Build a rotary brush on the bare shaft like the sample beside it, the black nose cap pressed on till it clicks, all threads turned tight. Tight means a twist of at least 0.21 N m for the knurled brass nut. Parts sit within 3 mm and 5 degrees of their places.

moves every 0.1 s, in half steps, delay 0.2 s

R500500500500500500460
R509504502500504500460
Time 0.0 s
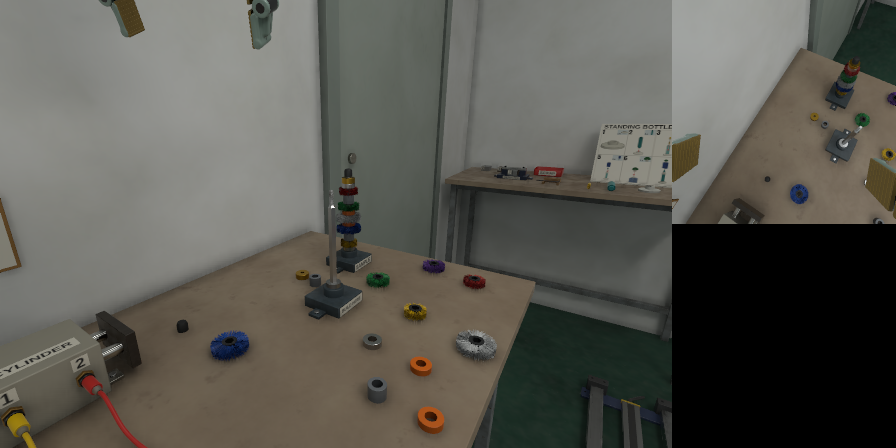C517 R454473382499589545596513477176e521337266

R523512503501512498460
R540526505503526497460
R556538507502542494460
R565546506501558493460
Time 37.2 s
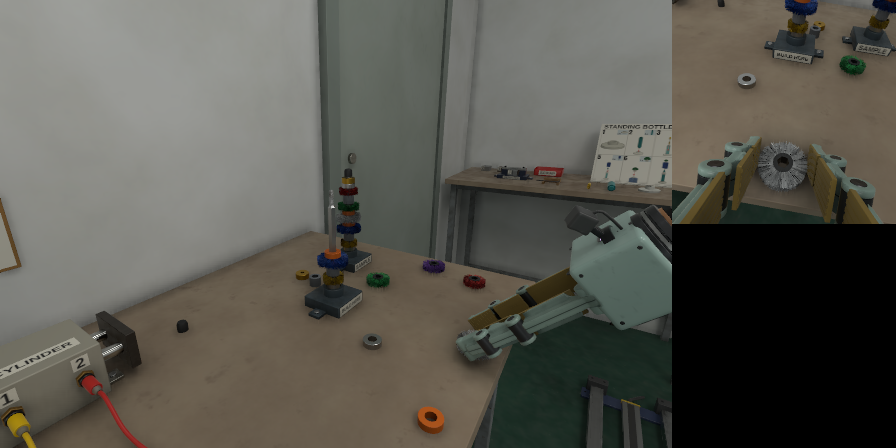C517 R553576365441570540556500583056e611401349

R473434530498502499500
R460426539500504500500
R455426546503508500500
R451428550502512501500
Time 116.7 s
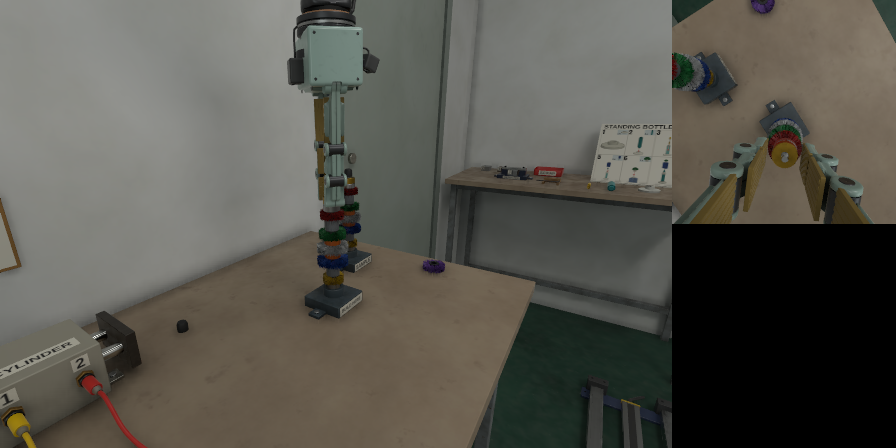C517 R497529402500600500532500405040e523363321

R500500500500422500500
R500500500500422500500
R500500500500422500500
R500500500500422500500
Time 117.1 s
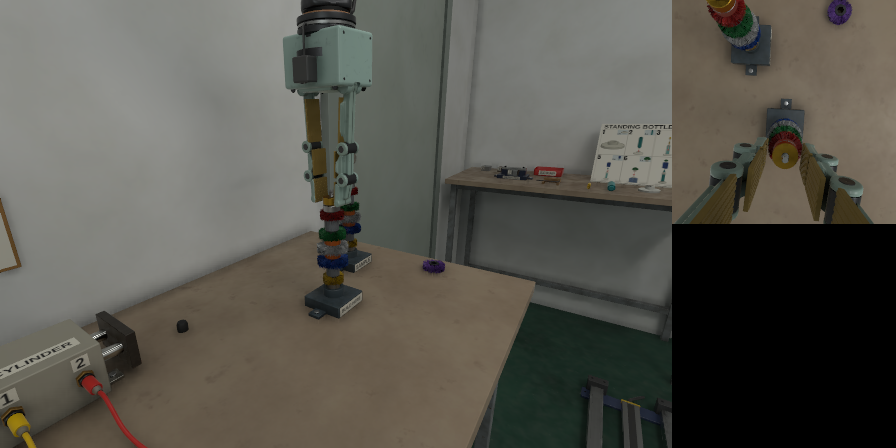C517 R497529402500600500580500441040e523363321

R500500500500424500500
R500500500500446500500
R500500500500478500500
hold
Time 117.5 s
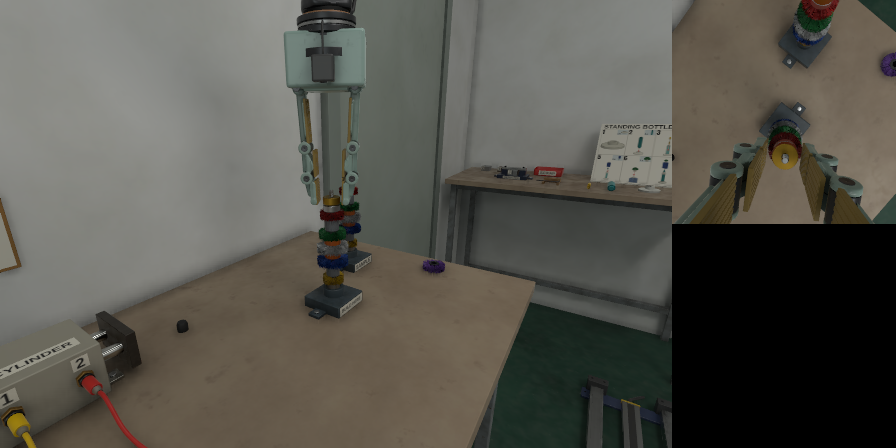C517 R497529402500600500599500489040e523363321

R500500500500502500460
hold
hold
hold
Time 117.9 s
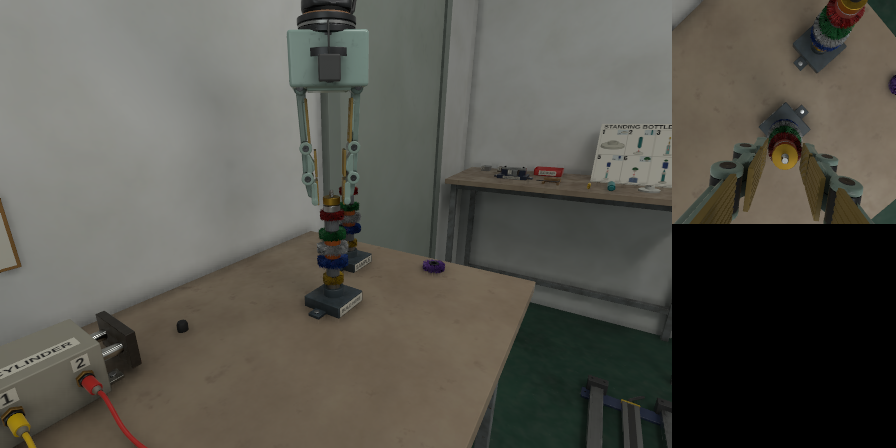C517 R497529402500600500600500506040e523363321

hold
hold
hold
R499500502500524500500
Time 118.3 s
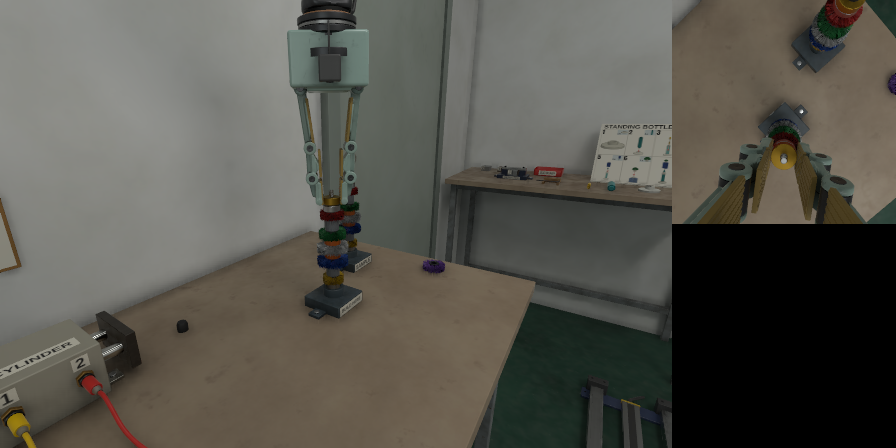C517 R497529402500600500600500506028e523363321

R499500502500556500500
R497500500500574500500
R497500500500580500500
R497500500500580500500
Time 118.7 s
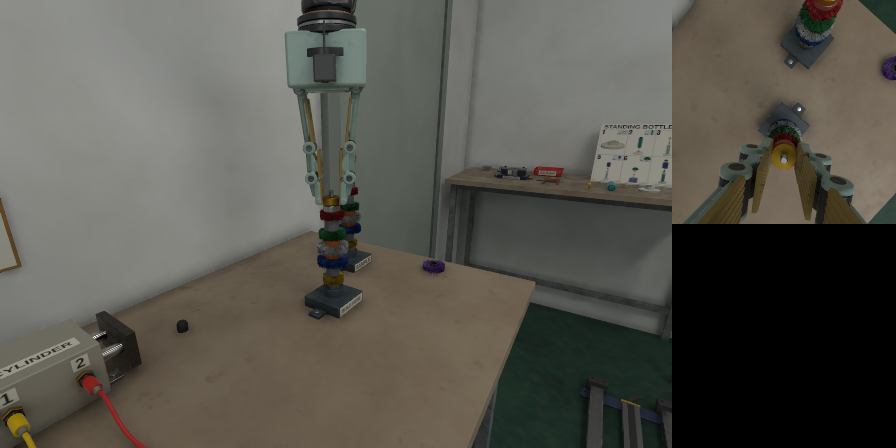C517 R497529402500600500599500486028e523363321

R497500500500580500500
R497500500500580500500
R497500500500580500500
R497500500500580500500
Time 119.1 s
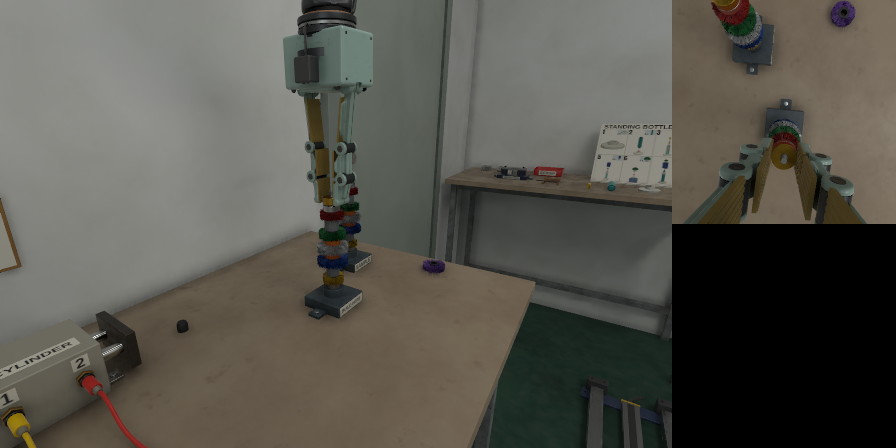C517 R497529402500600500578500438028e523363321

R497500500500580500500
R497500500500580500500
R497500500502580501500
R497500500502580501500
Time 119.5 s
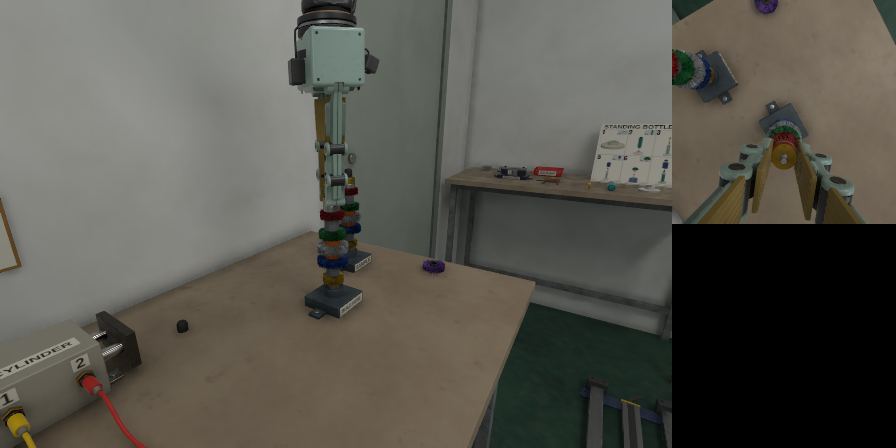C517 R497529402500600500528500404028e523363321

R497500500502580501500
R497500500500580500500
R497500500500580500500
R497500500502580501500
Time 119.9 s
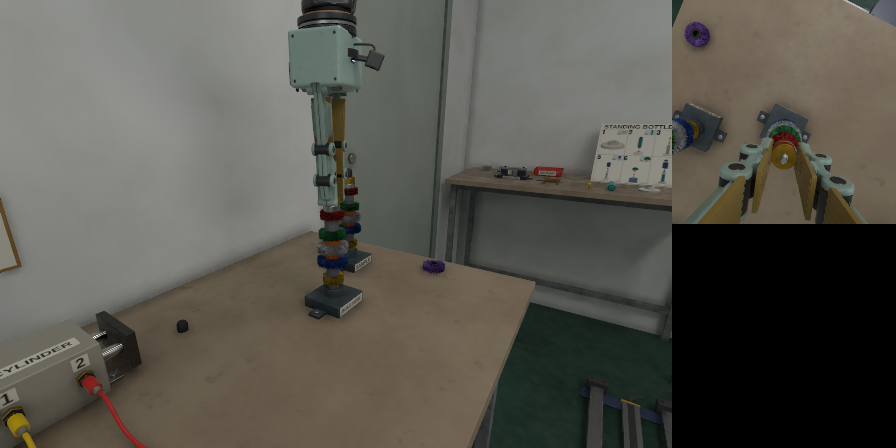C517 R497529402500600500461500408028e523363321

R499500502502578501500
R499500502500578500500
R497500503500580500500
R497500503502580501500
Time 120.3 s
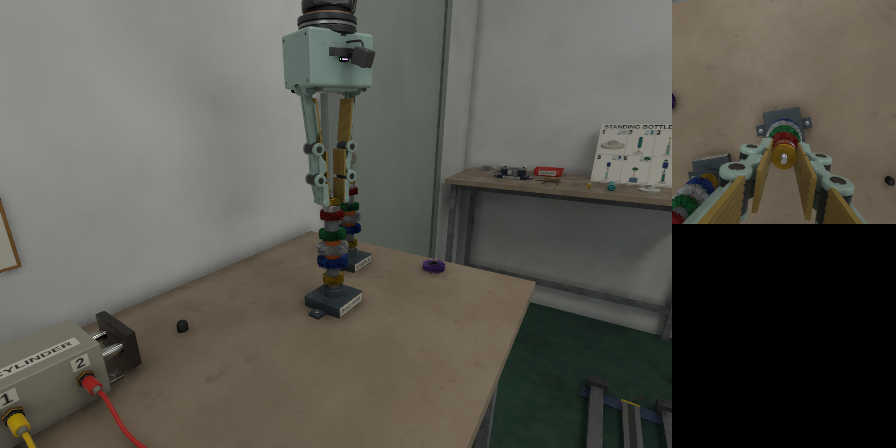C517 R497529402500600500415500447028e523363321

R499500502502580501500
R499500502502580501500
R499500502500580500500
R499500502500580500500
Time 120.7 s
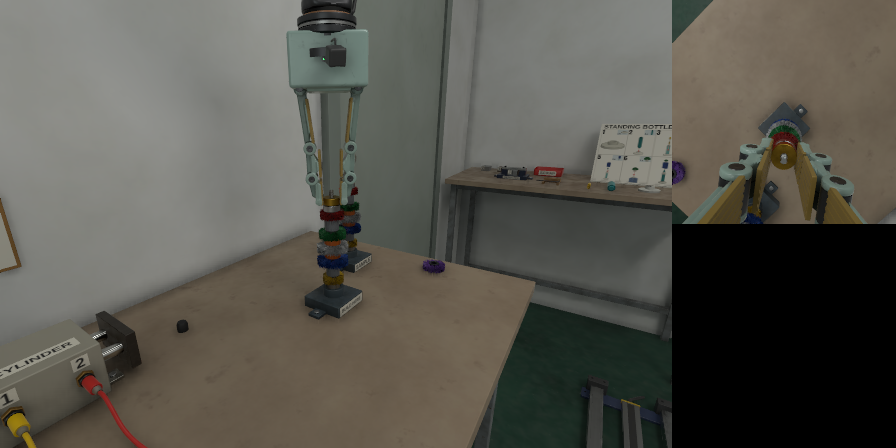C517 R497529402500600500400500505028e523363321

R499500502502578501500
R499500502500580500500
R499500502500580500500
R499500502502578501500
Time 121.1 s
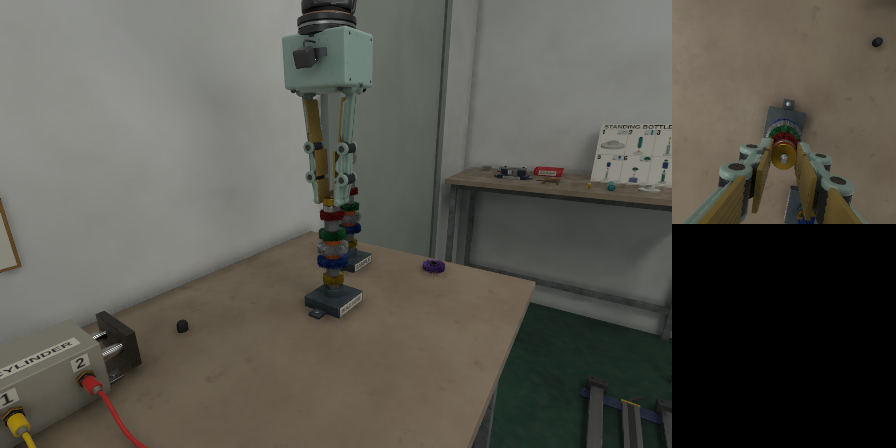C517 R497529402500600500421500561028e523363321

R499500502500578500500
R499500502500578500500
R499500502502578501500
R499500502500578500500
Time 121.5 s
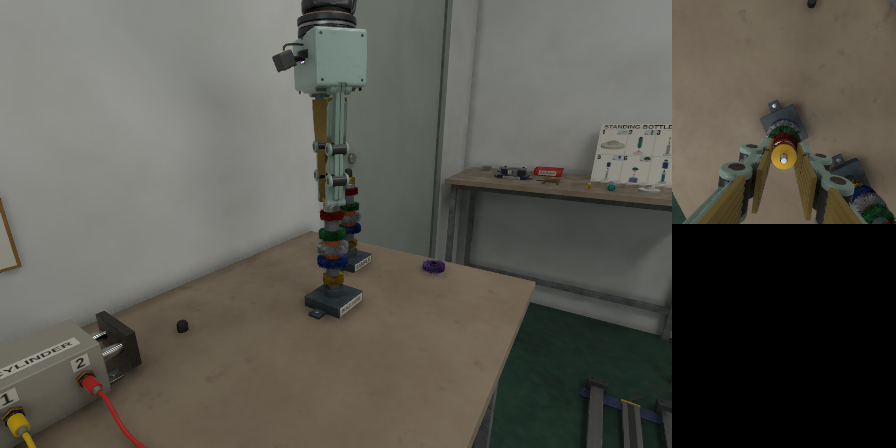C517 R497529402500600499471501596028e523363321

R499500502500578500500
R499500502502578501500
R500500500502578501500
R500500500500578500500
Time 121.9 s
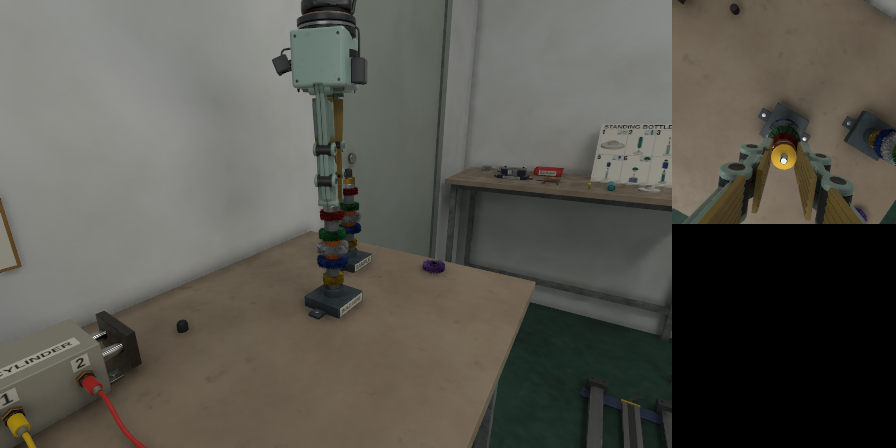C517 R497529402500600499530500595028e523363322

R499500502500574500500
R499500502500548500500
hold
hold
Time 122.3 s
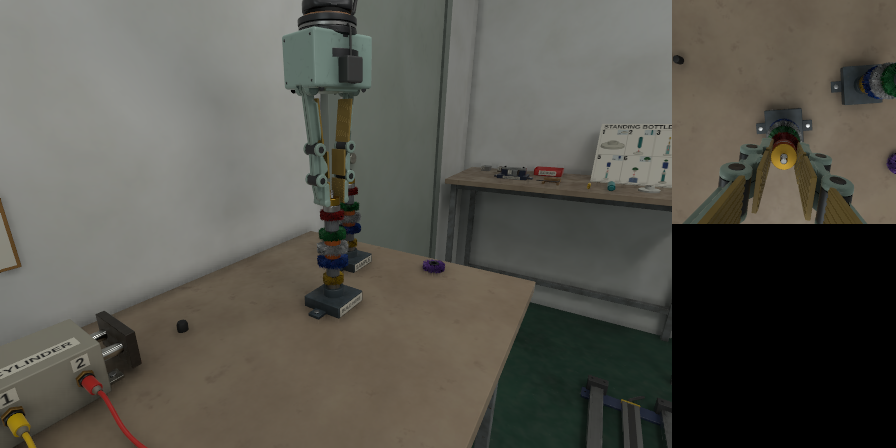C517 R497529402500600500579500562028e524363321

hold
R500500500501500498512
hold
hold
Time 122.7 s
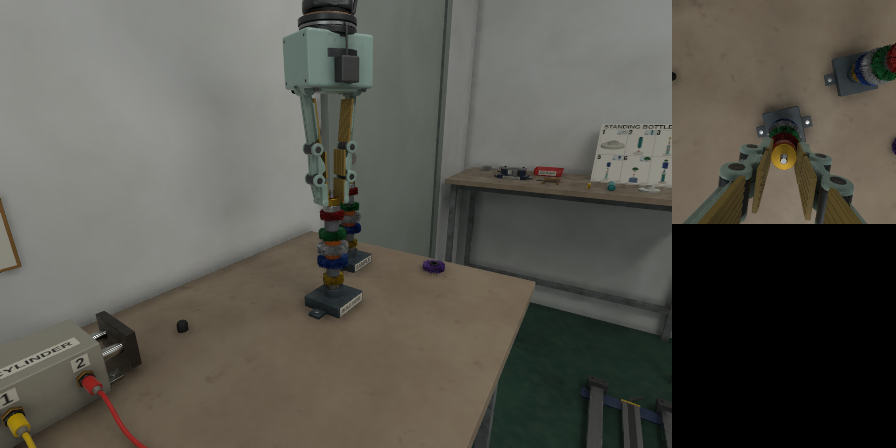C517 R497529402500600500583500555028e524363321

hold
hold
hold
R500500500500484500500
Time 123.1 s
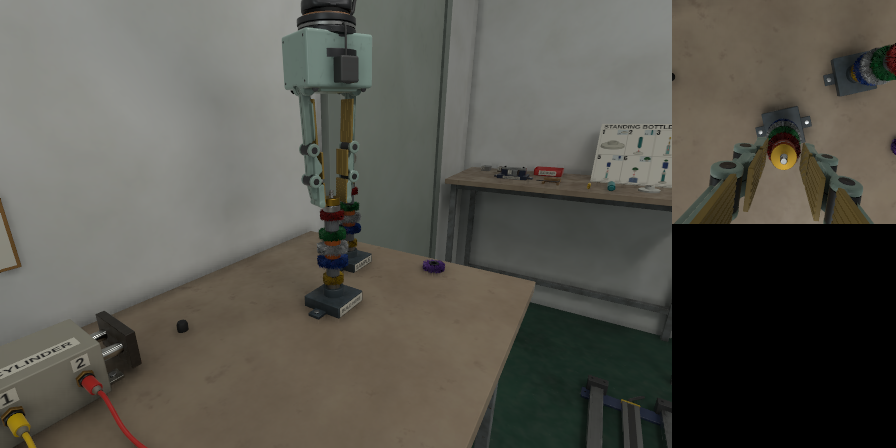C517 R497529402500600500583500555040e523363321

R500500500500452500500
R500500500500428500500
R500500500500422500500
R500500500500422500500
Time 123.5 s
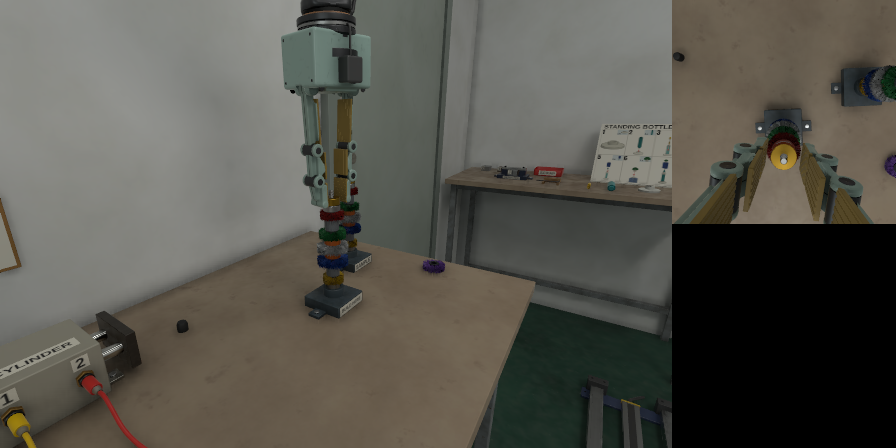C517 R497529402500600500573500569040e523363321

R500500500500422500500
R500500500500422500500
R500500500500422500500
R500500500500422500500
